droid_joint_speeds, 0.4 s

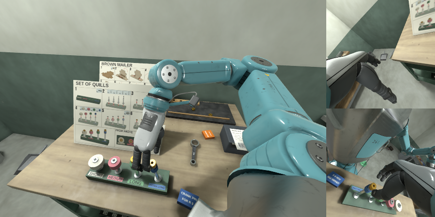R joints 115 69 -93 134 127 -67 -46, 313 -177 1002, 0 0 -100, -30 95 0, 37, tips 15 21 124, 24 72 125, 6 73 125. L joints 63 41 -30 122 46 -109 45, 516 236 1000, 0 0 -100, -100 0 0, 96, tips 15 12 123, 21 -106 124, 4 -106 125. Torso joints 240. Base. Head -46 36. Camera 157 -63 1310, 56 -58 -59, -72 -70 0

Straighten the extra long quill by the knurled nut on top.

[-0.12, 0.01, -0.06, 0.03, -0.11, 0.07, -0.08, 0.61, 0.000, 0.000, 0.000, 0.000, 0.000, 0.000, 0.000, 0.000, 0.000, 0.00, 0.00, 0.00, 0.00, 0.00, 0.00, 0.00, 0.00, 0.000, 0.000, 0.000, 0.000, 0.000, 0.000, 0.000, 0.000, 0.000, 0.000, 0.000, 0.000, 0.000, 0.00, 0.00]
